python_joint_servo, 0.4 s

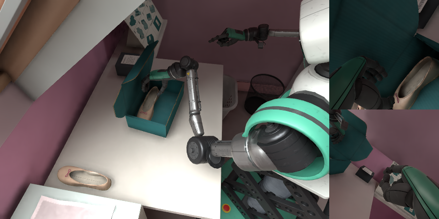R joints 2 76 -7 104 165 -25 -97, 546 -302 854, 51 44 -74, 57 47 67, 0, tips 33 78 94, 29 110 121, 6 40 64, -10 38 59, -22 37 55. L joints 46 6 -37 95 -24 -98 37, 603 126 826, 9 39 -92, -94 -26 -21, 44, tips 15 -17 124, 21 -76 126, 4 -76 125, -13 -77 122, -27 -79 109. Torso joints 181. Base. Camera 104 581 1539, 43 -45 -78, -74 -67 -2
right.servo_j([0.027, 1.325, -0.125, 1.807, 2.876, -0.428, -1.700])
right.gripper.move(0.000)
right.move_thumb(0.033, 0.078, 0.094)
right.move_index(0.029, 0.110, 0.121)
right.move_middle(0.006, 0.040, 0.064)
right.move_ring(-0.010, 0.038, 0.059)
right.move_little(-0.022, 0.037, 0.055)
left.servo_j([0.797, 0.111, -0.653, 1.654, -0.428, -1.716, 0.644])
left.gripper.move(0.044)
left.move_thumb(0.015, -0.017, 0.124)
left.move_index(0.021, -0.076, 0.126)
left.move_middle(0.004, -0.076, 0.125)
left.move_ring(-0.013, -0.077, 0.122)
left.move_little(-0.027, -0.079, 0.109)
torso.move(0.181)
base.move(0.000, 0.000, 0.000)

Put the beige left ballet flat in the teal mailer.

right.move_thumb(0.033, 0.079, 0.094)
right.move_index(0.029, 0.109, 0.121)
left.servo_j([0.596, 0.448, -0.419, 2.048, 0.056, -1.557, 0.252])
left.gripper.move(0.043)
left.move_thumb(0.015, -0.018, 0.124)
left.move_index(0.020, -0.076, 0.126)
